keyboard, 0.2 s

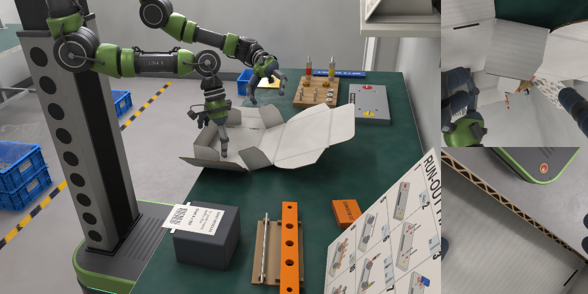R -61 578 1033, -14 95 27, -45 -30 84, 120, tips 0 -69 145, 12 68 147, -12 68 147. L 117 512 1178, -5 52 -85, 91 -32 -25, 79, tips 0 49 146, 12 -47 147, -12 -47 147. Base. Camera 1417, -3 51 86, 100 7 0

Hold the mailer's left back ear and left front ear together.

R> z6 L> a2 r1 s12 k5 q5 j8
